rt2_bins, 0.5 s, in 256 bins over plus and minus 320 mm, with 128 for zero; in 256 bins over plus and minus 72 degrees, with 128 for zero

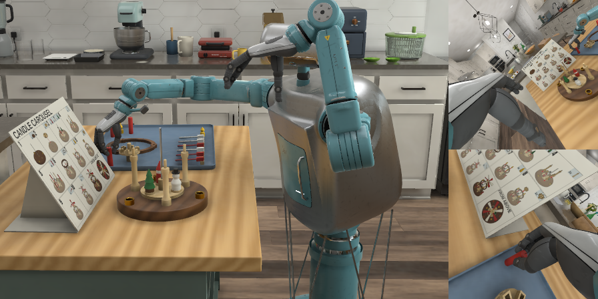R 677 -354 64, 0 0 -100, 98 18 0, 10, tips 15 34 125, 25 57 126, 7 60 126. L 420 316 381, 23 -11 -97, -87 42 -26, 96, tips 15 12 123, 21 -106 124, 4 -106 125. Base. Camera 875 1480 626, -30 -91 -30, -95 31 0

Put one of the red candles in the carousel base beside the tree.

0 128 128 162 128 128 128 255 128 128 128 128 128 128 128 128 128 128 128 128 128 128 128 0 128 128 128 128 128 128 128 128 128 128 128 128
